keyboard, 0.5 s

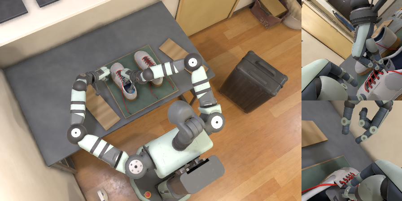R -66 1384 637, -12 99 1, -73 -10 68, 0, tips 12 36 105, 14 43 105, 5 37 54, -8 35 49. L -152 1329 627, 23 96 19, -66 29 -69, 9, tips 13 -24 104, 13 -54 106, 5 -37 63, -8 -34 56. Base. Camera 2260, 6 94 35, 100 -6 0

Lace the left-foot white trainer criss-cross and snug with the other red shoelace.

R> a5 r12 s4 k8 j19 L> x1
